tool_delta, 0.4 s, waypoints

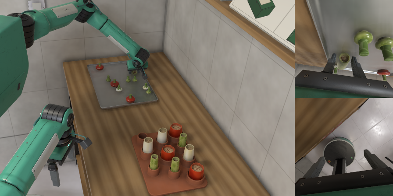R -229 814 753, 0 100 0, -19 0 -98, 110. L -29 982 1671, -17 78 60, -96 0 -28, 42. Base. Camera 1854, 3 57 82, 100 -5 0

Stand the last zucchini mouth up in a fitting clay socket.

R500500500500500500500 L500500500501500501482 B500499500
